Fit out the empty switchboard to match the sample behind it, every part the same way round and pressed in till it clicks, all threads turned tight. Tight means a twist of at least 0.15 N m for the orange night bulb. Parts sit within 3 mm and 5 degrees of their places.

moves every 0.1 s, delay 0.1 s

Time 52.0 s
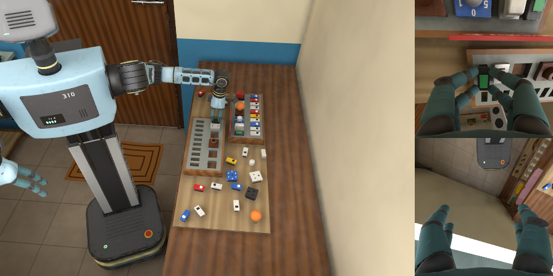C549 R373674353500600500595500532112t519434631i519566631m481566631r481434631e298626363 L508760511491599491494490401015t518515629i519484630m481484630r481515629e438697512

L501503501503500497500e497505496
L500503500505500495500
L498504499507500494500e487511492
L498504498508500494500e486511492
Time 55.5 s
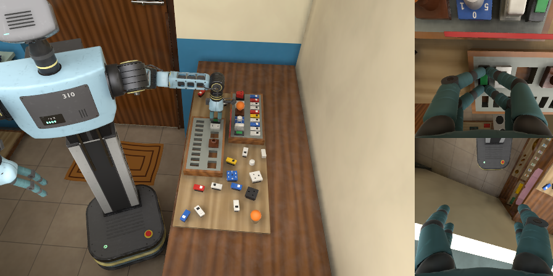C549 R373674353500600500595500532112t519434631i519566631m481566631r481434631e298626363 L508762510500600500494500400000t518511630i519496627m481494629r481508629e432700509

L500514500i500493504m500497502r500503502
Lt500495498i500501501m500505498r500495498
Lt500494497i500503500m500507497r500493497
hold
Lt500493497i500504500m500508497r500493497
L500511500
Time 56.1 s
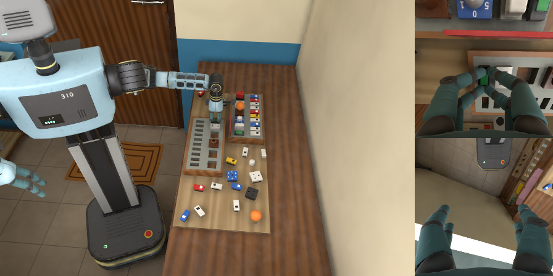C549 R372674353500600500595500532112t519434631i519566631m481566631r481434631e298626363 L508762510501600501494501400000t518511630i519496626m481495628r481507628e432700509

L500501500t500496499i500501502m500503499r500496499e499502498
L501488500t500503500i500492504m500493501r500505501
L502473497500501501500t500519501i500474505m500476503r500523503
L505460491500504500500t500528501i500466504m500468502r500530502
L512455476500512500500
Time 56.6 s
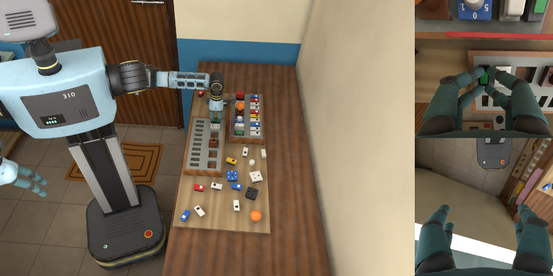C549 R374674353500600500595500532112t519434631i519566631m481566631r481434631e298626363 L509758510500600500493500400021t518521631i519483630m481483631r481518631e432699510

L521457459500520500500t500512500r500515500e528491506
L530467444500527501500e541495501
L535479434499531501500e551497495
L538489429499533501500m500499500e556498490
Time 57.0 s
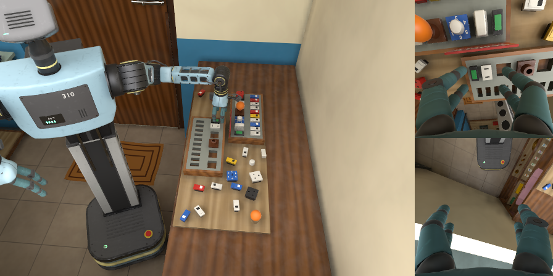C549 R373674353500600500595500532112t519434631i519566631m481566631r481434631e298626363 L514746500500600501477501403059t518538631i519463631m481463631r481537631e439697511

L538495427499534500500e559497485
L538498426499535500500e561495480
L539500426500535499500e561493475
L539500426499536499500e562490470
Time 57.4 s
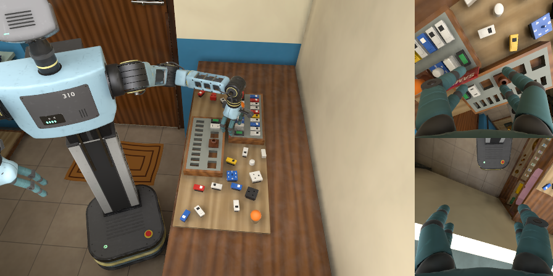C549 R373674353500600500595500532112t519434631i519566631m481566631r481434631e298626363 L526743478499600500443500418060t518538631i519462631m481462631r481538631e457696508

L539501426499535499500e561486465
L539504426499535499500e559484459
L538510428499534499500e555482454
L534525435499531499500e546484452
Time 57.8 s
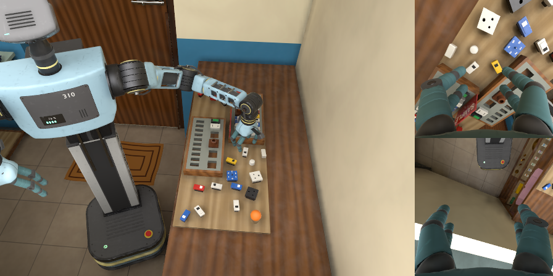C549 R373674353500600500595500532112t519434631i519566631m481566631r481434631e298626363 L541744451499600501414499449060t518538631i519462631m481462631r481538631e482691494

L529539446499526499500e536489453
L521544465499518498500
L513540481
L506528492498505498500
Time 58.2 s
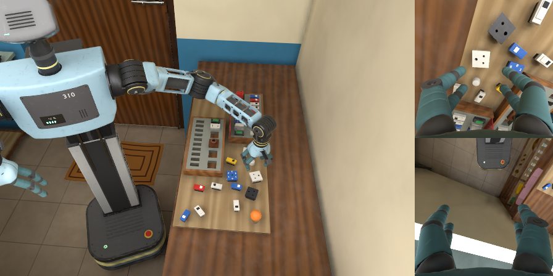C549 R374674353500600500595500532112t519434631i519566631m481566631r481434631e298626363 L549753436498600501404499472060t518538631i519462631m481462631r481538631e491688483

hold
hold
hold
hold
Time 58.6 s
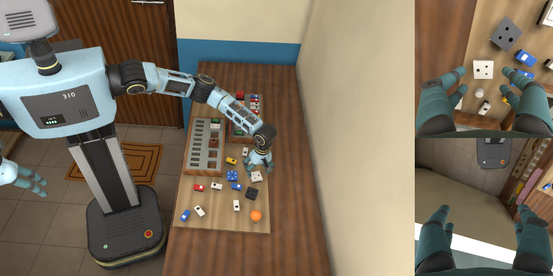C549 R374674353500600500595500532112t519434631i519566631m481566631r481434631e298626363 L551760434500600500403500477060t518538631i519462631m481462631r481538631e492689479

hold
L500518501
L501532500
L501535500
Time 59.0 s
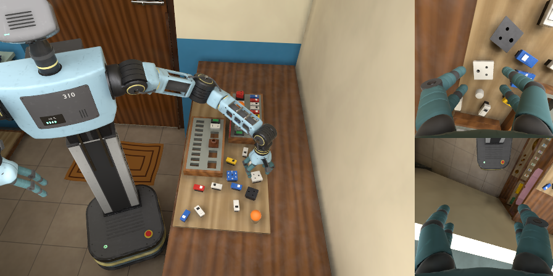C549 R373674353500600500595500532112t519434631i519566631m481566631r481434631e298626363 L551761434500600500403500477060t518538631i519462631m481462631r481538631e492689479

L500527500
hold
L499507501t500494500i500506500m500506500r500494500
Lt500488500i500512500m500512500r500488500
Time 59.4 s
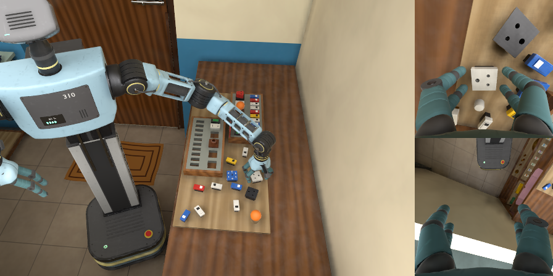C549 R374674353500600500595500532112t519434631i519566631m481566631r481434631e298626363 L551770434500600500403500477060t518538631i519462631m481462631r481538631e491692475

Lt500495500i500504500m500504500r500496500
L500500500t500491498i500515497m500515497r500485497
Lt500479493i500533488m500533488r500467488
Lt500467486i500547475m500547475r500453475
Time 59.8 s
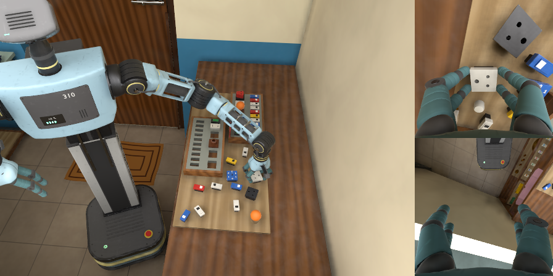C549 R374674353500600500595500532112t519434631i519566631m481566631r481434631e298626363 L551771434500600500403500477044t518530631i519470631m481470631r481530631e491692475

Lt500467485i500548473m500548473r500452472
Lt500469487i500547474m500546474r500454474
Lt500471488i500545476m500545476r500456476
Lt500472489i500544477m500544477r500457477
Li500543478m500543478r500458478
Lt500473489
L498500501t500473490r500458479
hold
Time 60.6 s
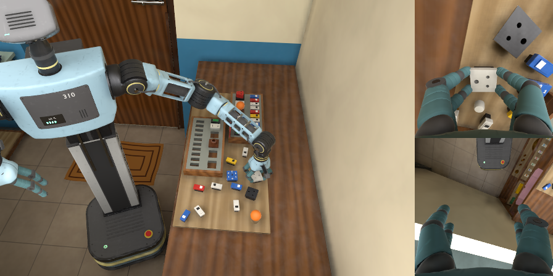C549 R374674353500600500595500532112t519434631i519566631m481566631r481434631e298626363 L551771434500600500403500477039t518527630i519472631m481472630r481527630e491692475

hold
Li500542479m500542479r500459479
hold
hold
L496486502
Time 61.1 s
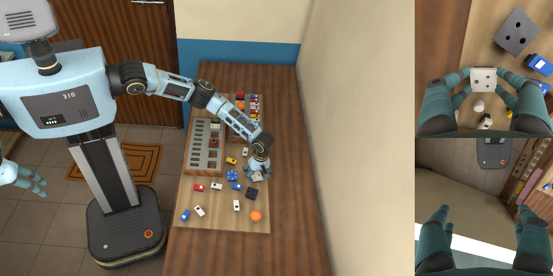C549 R374674353500600500595500532112t519434631i519566631m481566631r481434631e298626363 L551771434500600500403500477039t518527630i519472631m481472630r481527630e491692476

L491473505501501500500e498491519
L477462513501504501500e491488535
L462460522502507502500e482491546
L448466531502510503500e471495553
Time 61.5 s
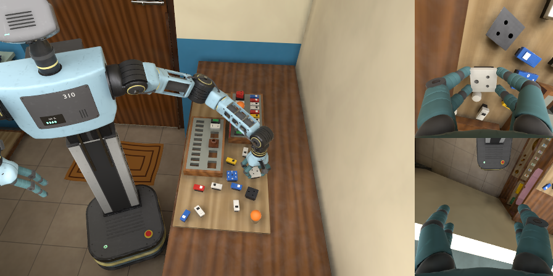C549 R374674353500600500595500532112t519434631i519566631m481566631r481434631e298626363 L546761436500600500402500480039t518527630i519472631m481472630r481527630e489690485

L440476537503512503500
L435486540503513503500
L433493542504513503500e448509544
L432499542504513504500e439517536
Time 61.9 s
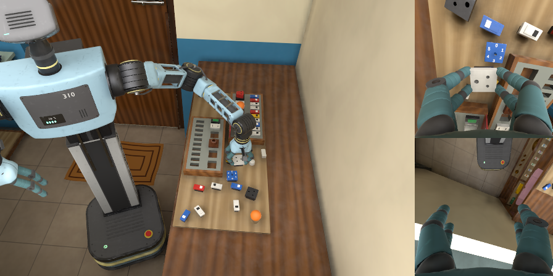C549 R373674353500600500595500532112t519434631i519566631m481566631r481434631e298626363 L526755448498600503400498493039t518527630i519472631m481472630r481527630e475690501

L434503540504513504500e435520529
L444508533503511503500e442517520
L457511525502508503500e456511513
L474510515502505502500
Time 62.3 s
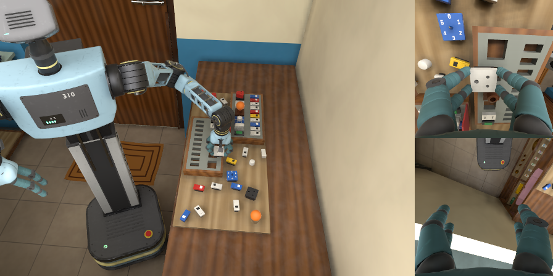C549 R373674353500600500595500532112t519434631i519566631m481566631r481434631e298626363 L508757458496600506400495506039t518527630i519472631m481472630r481527630e457695509

Lt500474491
hold
hold
hold
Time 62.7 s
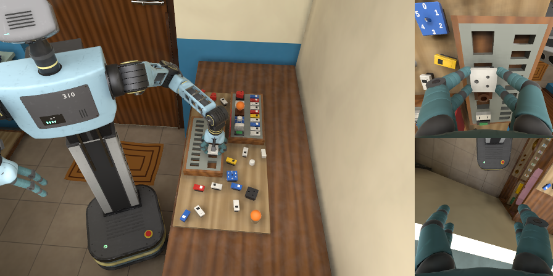C549 R373674353500600500595500532112t519434631i519566631m481566631r481434631e298626363 L505758460495600508400494508039t518527630i519472631m481472630r481527630e454696509

hold
L499501500
hold
L499502500
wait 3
L500504500
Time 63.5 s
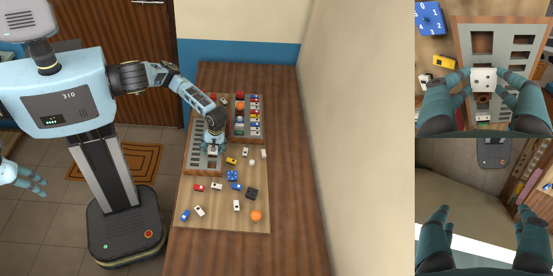C549 R373674353500600500595500532112t519434631i519566631m481566631r481434631e298626363 L504758460494600508400494508039t518527630i519472631m481472630r481527630e454696509

L500507500
L500508500
L500508500
L501506499
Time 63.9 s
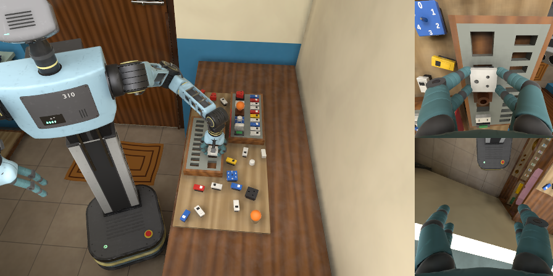C549 R373674353500600500595500532112t519434631i519566631m481566631r481434631e298626363 L504760460494600508400494508039t518527630i519472631m481472630r481527630e454696509

L502504498499500500500
L501503498497500498500
L500502500495500496500
L498503501494500495500
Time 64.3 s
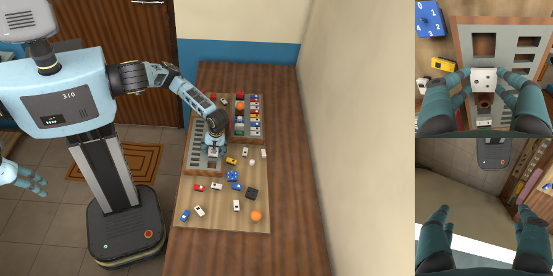C549 R373674353500600500595500532112t519434631i519566631m481566631r481434631e298626363 L505761459496600505400495508039t518527630i519472631m481472630r481527630e453696509

L498503502494500495500
L498504502495500496500
L498505501
hold
